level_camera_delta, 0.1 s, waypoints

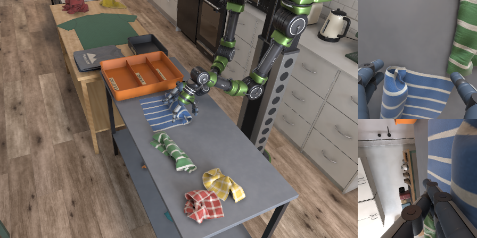R -21 999 1332, -86 32 -41, 29 95 13, 0, tips 0 23 143, 12 18 157, -12 18 157. L 82 971 1147, 0 100 0, -84 0 -54, 112, tips 0 65 145, 12 -63 147, -12 -64 147. Base. Camera 1083, 4 65 76, 100 -5 0

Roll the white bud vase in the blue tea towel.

R479507490500500501500t500515490i500478494m500484496 L499499500501501500499t500500500i500500500m500500500 B500500500
